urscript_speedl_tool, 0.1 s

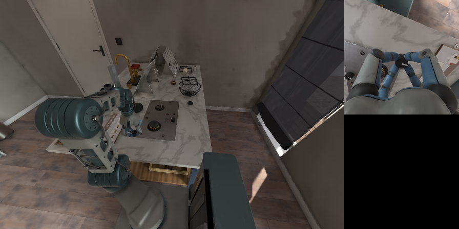R -231 582 464, 0 100 -1, -84 0 54, 28, tips 0 -24 157, 23 0 157, 0 24 157, -23 0 157. Base. Head -83 43. Camera 1565, 0 68 73, 100 0 0

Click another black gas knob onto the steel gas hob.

speedl(in_tool([-0.278, -0.037, 0.000, 0.00, 0.00, 0.00]), a=5)
rq_move(234)
set_thumb([0.000, 0.000, 0.000])
set_index([0.000, 0.000, 0.000])
set_middle([0.000, 0.000, 0.000])
set_ring([0.000, 0.000, 0.000])
set_base([0.000, 0.000, 0.00])
set_head([0.00, 0.00])
